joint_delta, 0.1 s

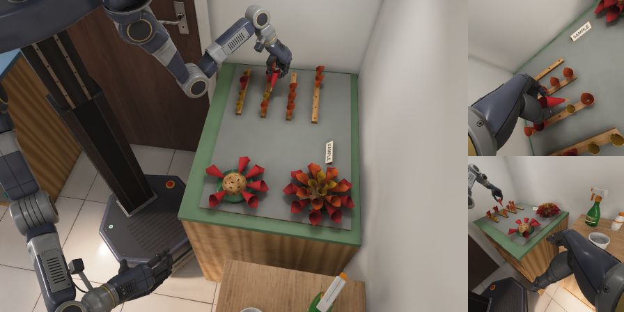R joints 17 44 -11 45 65 -104 -47, 501 -122 174, -55 42 -72, 52 85 10, 96, tips 15 -12 123, 21 106 124, 4 106 125, -13 107 122, -28 104 102. L joints 74 28 7 85 15 -94 -39, 224 628 156, -13 -13 -98, -77 -61 18, 9, tips 15 -30 124, 16 -64 125, 7 -45 63, -10 -43 56, -22 -42 51. Torso joints 698. Base. Camera 899 -103 1066, -45 34 -83, 65 76 -5

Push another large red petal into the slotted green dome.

L466459509555484460611491t501492498i501508498m500500500r500500500l501501500 B500500500
